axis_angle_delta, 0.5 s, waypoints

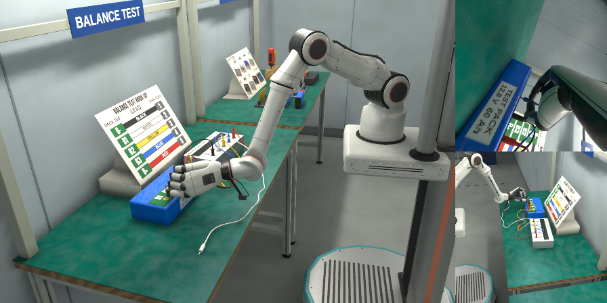R 756 340 109, 92 -32 -21, 34 94 3, 0, tips 24 53 155, 26 78 157, 9 64 88, -14 61 79, -31 59 72. Base. Camera 229 1411 756, 26 -87 -42, -96 -26 -5

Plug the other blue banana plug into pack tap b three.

position: -0.1 -0.1 -0.7; gripper: 0.0; thumb: 0.3 1.4 -0.7; index: 0.2 -1.3 -0.7; middle: 0.0 0.0 0.1; ring: 0.0 0.0 0.0; little: 0.1 -0.1 0.1
base: 0.0 0.0 0.0
